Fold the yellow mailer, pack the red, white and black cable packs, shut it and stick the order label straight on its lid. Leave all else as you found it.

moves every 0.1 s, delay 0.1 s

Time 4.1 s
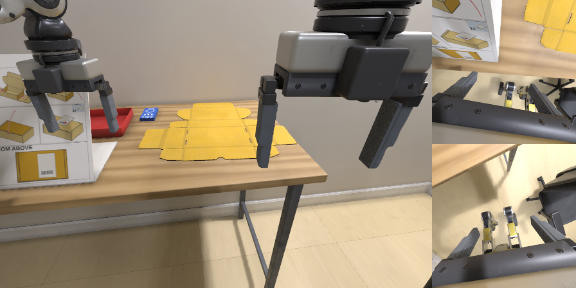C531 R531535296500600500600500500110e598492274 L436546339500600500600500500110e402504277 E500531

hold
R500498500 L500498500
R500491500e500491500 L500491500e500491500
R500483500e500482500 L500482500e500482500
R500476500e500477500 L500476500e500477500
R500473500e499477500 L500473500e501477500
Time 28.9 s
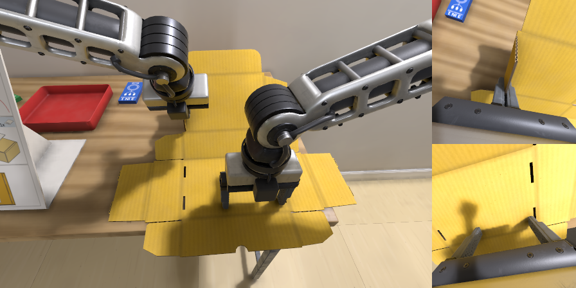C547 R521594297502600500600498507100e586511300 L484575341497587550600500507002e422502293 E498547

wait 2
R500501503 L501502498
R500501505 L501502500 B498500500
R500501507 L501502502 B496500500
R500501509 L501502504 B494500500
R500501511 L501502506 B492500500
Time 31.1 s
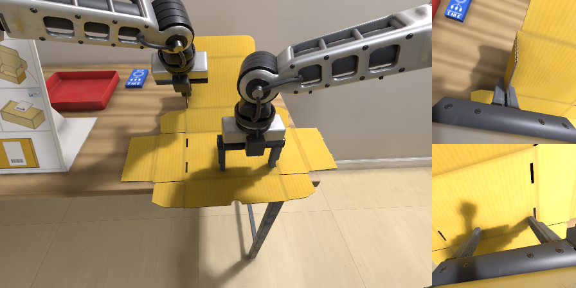C547 R520594319502600500600498507100e584513302 L483574364497587549600500507002e427508297 E498547

R500502508 L501503504 B494500500
R500502506 L501503502 B496500500
R500501504 L502502500
hold
hold
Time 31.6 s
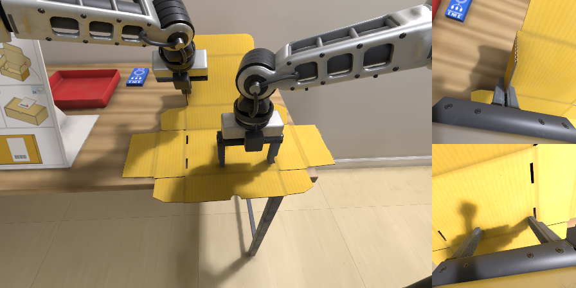C547 R520594322502600500600498507100e583513302 L483574366497587550600500507002e428509297 E498547

hold
R500510501 L501496492508500501500
R501518502500500499500 L502492483517500502500
R502518502 L502489473526500503500
R502517502 L502490467531501503500
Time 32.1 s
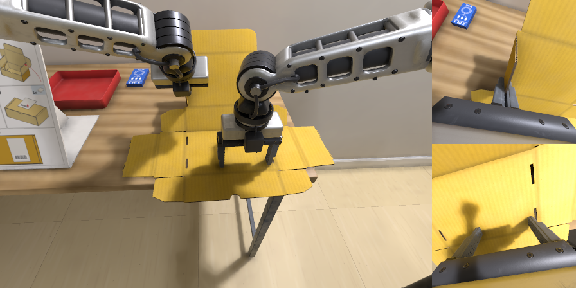C547 R519595323500600501600499508099e583514303 L483572362495576565600500508002e426506296 E498547

L503493464530501502500
L503497464525500502500
L503504466516500502500
L503509470509500501500
L502514474503500501500
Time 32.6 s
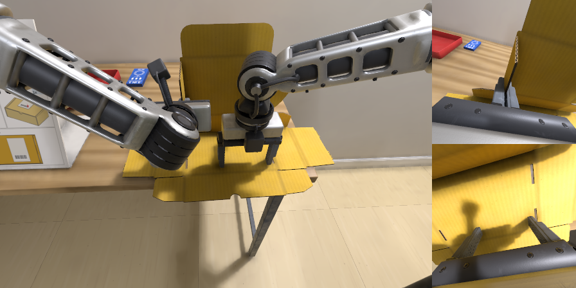C547 R519595323500600500600500508099e584515303 L484569344494536593600500507002e429506297 E498547

L502517478500500501500
L501517484
L501517489
hold
L500509501495500500500
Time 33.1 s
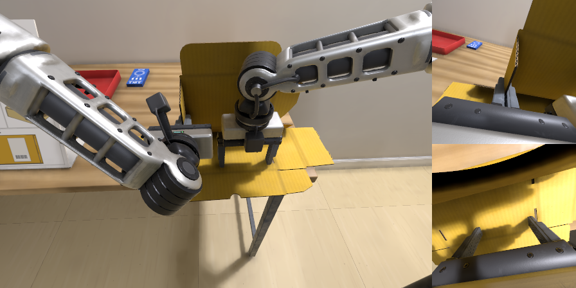C547 R519595323500600500600500508099e584515303 L485573336494530595600500507002e435511300 E498547

L499501510
L499495518
L499493525
L499494527
L499497527
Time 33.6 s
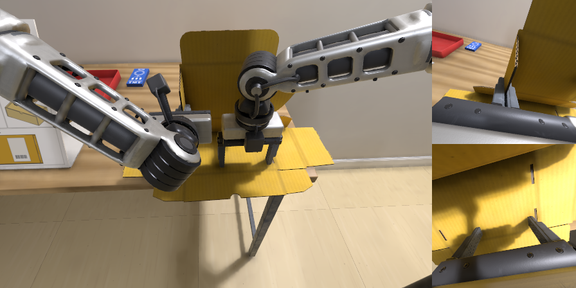C547 R519595323500600500600500508099e584515303 L485570343494533594600500507002e432508298 E498547

L499500526
L499502525502500500500
L499503523
L499502516503499500500
L499501510503499500520
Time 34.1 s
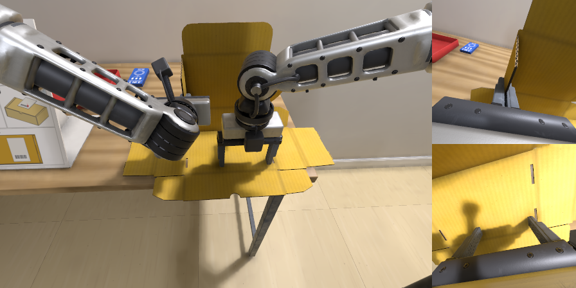C547 R519595323500600500600500507099e584515303 L484571353495535593600500506002e430508298 E498547

L495500508500499500500
R502514501 L490501507495499500540
R502503501 L487502504489499500500
R502493505 L487501501484500499500
R500490517 L492497492483500499500
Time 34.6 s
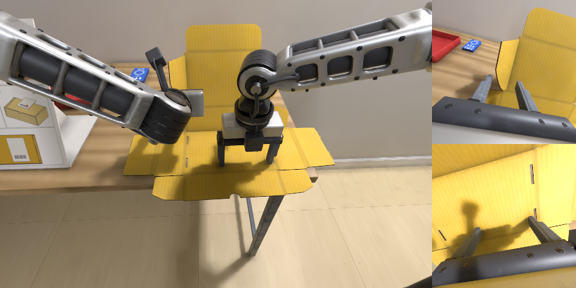C547 R520594322501600500600499507100e584514302 L480571356494545589600500507050e426506296 E498547

R498493529 L497493481483500499500
R498498534 L500493477483500499500
R499502533 L499494478485500499500
R499511522 L500497486490500500500
R500519510 L500499495496500500500
